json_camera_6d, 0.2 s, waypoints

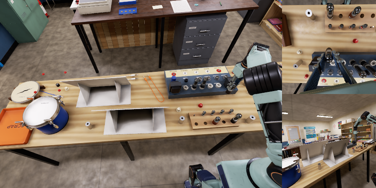R 591 -54 943, 8 56 82, -95 30 -12, 29. Base. Camera 945, -6 -57 -82
{"arm": {"position": [0.591, -0.054, 0.943], "rotation": [0.310, 0.770, -0.558, -0.948, 0.298, -0.116], "gripper": 0.029}, "base": [0.000, 0.000, 0.000]}

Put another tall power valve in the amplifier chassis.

{"arm": {"position": [0.580, -0.080, 0.957], "rotation": [0.310, 0.770, -0.558, -0.948, 0.297, -0.116], "gripper": 0.021}, "base": [0.000, 0.000, 0.000]}
